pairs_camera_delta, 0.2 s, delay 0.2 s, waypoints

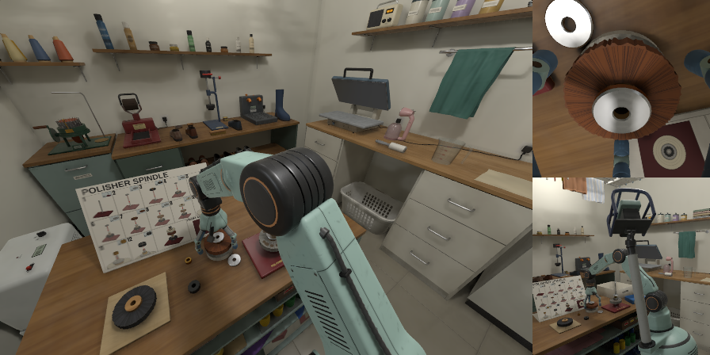R -179 235 663, 1 85 53, -94 -17 30, 122, tips 0 -69 146, 59 34 146, -60 35 146. Base. Camera 613, 0 -84 -54

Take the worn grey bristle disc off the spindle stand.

position x=+0 y=-11 z=-7 rotation rx=+0.9 ry=+0.2 rz=+0.5 grip=-1 thumb thumb_x=+0 thumb_y=+0 thumb_z=+0 index index_x=+0 index_y=+0 index_z=+0 middle middle_x=+0 middle_y=+0 middle_z=+0 | base forward=+0 left=+0 turn_left=+0.0
